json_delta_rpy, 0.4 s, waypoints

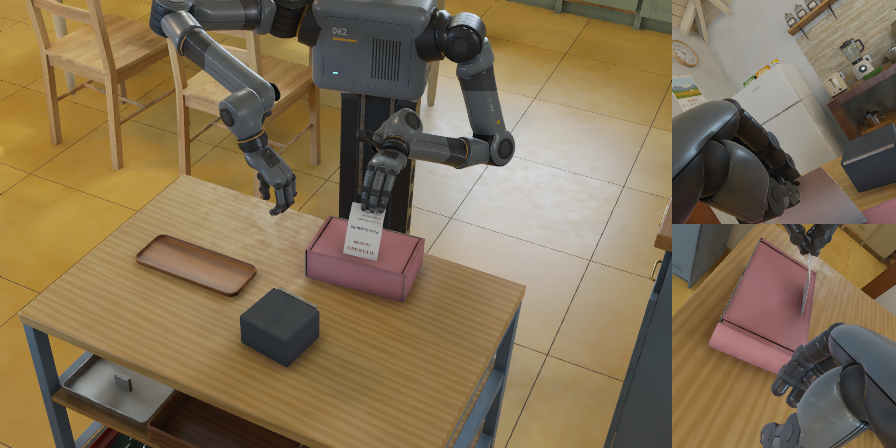R 533 -113 146, -7 -15 -99, 36 92 -17, 25, tips 17 26 123, 25 67 124, 6 67 124, -14 68 121. L 541 100 176, 64 -10 -76, -77 -4 -64, 0, tips 16 -40 123, 24 -52 124, 6 -54 124, -13 -49 120. Base. Camera 2045 381 1278, -78 -18 -60, -24 97 2

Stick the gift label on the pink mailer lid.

{"right": {"position": {"x": 0.0, "y": -0.1, "z": -0.3}, "thumb": {"thumb_x": -0.1, "thumb_y": 0.9, "thumb_z": 0.0}, "index": {"index_x": -0.2, "index_y": 0.1, "index_z": -0.3}, "middle": {"middle_x": 0.0, "middle_y": 0.1, "middle_z": 0.2}, "ring": {"ring_x": -0.4, "ring_y": 0.1, "ring_z": 0.0}}, "left": {"position": {"x": -29.3, "y": 3.1, "z": -42.5}, "rotation": {"roll": 0.0, "pitch": 0.1, "yaw": 0.0}, "thumb": {"thumb_x": 2.8, "thumb_y": -12.2, "thumb_z": -4.7}, "index": {"index_x": -1.0, "index_y": 9.0, "index_z": -3.9}, "middle": {"middle_x": 0.0, "middle_y": 4.4, "middle_z": -2.0}, "ring": {"ring_x": -0.1, "ring_y": 0.0, "ring_z": 0.0}}}
